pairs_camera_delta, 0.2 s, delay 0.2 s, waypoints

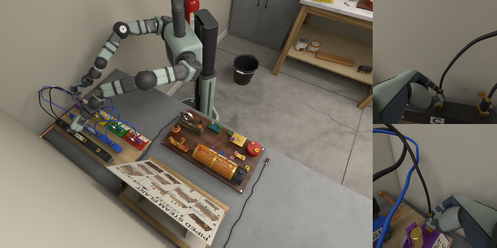R -668 -157 1192, -24 95 21, -95 -28 15, 1, tips 13 30 105, 13 50 106, 6 38 53, -9 37 47. L -590 21 999, -77 28 57, 10 -84 54, 1, tips 14 -30 103, 13 -50 106, 5 -38 52, -9 -36 46. Base. Camera 994, -5 -51 -86

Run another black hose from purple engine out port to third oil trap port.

R: position x=-1 y=-2 z=-3 grip=-1 thumb thumb_x=+1 thumb_y=+13 thumb_z=-4 index index_x=+3 index_y=-15 index_z=-5 middle middle_x=+0 middle_y=+0 middle_z=+0 ring ring_x=+0 ring_y=+0 ring_z=+0 | L: position x=+1 y=+4 z=+5 rotation rx=+0.2 ry=+0.7 rz=-0.3 grip=-1 thumb thumb_x=+2 thumb_y=-22 thumb_z=-10 index index_x=+4 index_y=+24 index_z=-11 ring ring_x=+0 ring_y=+1 ring_z=+0 | base forward=+0 left=-1 turn_left=+0.0
